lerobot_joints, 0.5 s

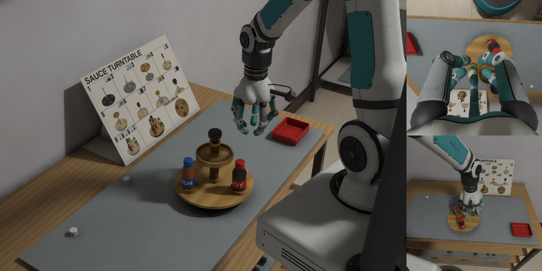R joints 17 13 125 0 42 -68, 460 -121 224, 0 0 -100, 63 78 0, 33, tips 0 -24 146, 23 -7 146, 14 20 147, -14 20 147, -23 -7 146. Torso joints 748. Base. Camera -256 758 931, 60 -58 -55, -70 -72 0
{"j1.pos": 16.8, "j2.pos": 13.1, "j3.pos": 124.9, "j4.pos": -0.2, "j5.pos": 42.1, "j6.pos": -67.7, "grip.pos": 21, "thumb_x.pos": 0.0, "thumb_y.pos": -24.5, "thumb_z.pos": 146.3, "index_x.pos": 23.5, "index_y.pos": -7.4, "index_z.pos": 146.4, "middle_x.pos": 14.3, "middle_y.pos": 19.9, "middle_z.pos": 146.6, "ring_x.pos": -14.3, "ring_y.pos": 19.9, "ring_z.pos": 146.6, "little_x.pos": -23.5, "little_y.pos": -7.4, "little_z.pos": 146.4, "t1.pos": 748.0, "forward.pos": 0.0, "left.pos": 0.0, "turn_left.pos": 0.0}

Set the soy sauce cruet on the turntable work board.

{"j1.pos": 12.3, "j2.pos": 13.0, "j3.pos": 127.6, "j4.pos": -0.2, "j5.pos": 39.5, "j6.pos": -42.3, "grip.pos": 21, "thumb_x.pos": 0.0, "thumb_y.pos": -24.8, "thumb_z.pos": 145.7, "index_x.pos": 23.6, "index_y.pos": -7.4, "index_z.pos": 146.3, "middle_x.pos": 14.4, "middle_y.pos": 20.3, "middle_z.pos": 146.7, "ring_x.pos": -14.4, "ring_y.pos": 20.3, "ring_z.pos": 146.7, "little_x.pos": -23.6, "little_y.pos": -7.4, "little_z.pos": 146.3, "t1.pos": 748.0, "forward.pos": -0.1, "left.pos": -0.2, "turn_left.pos": 0.0}
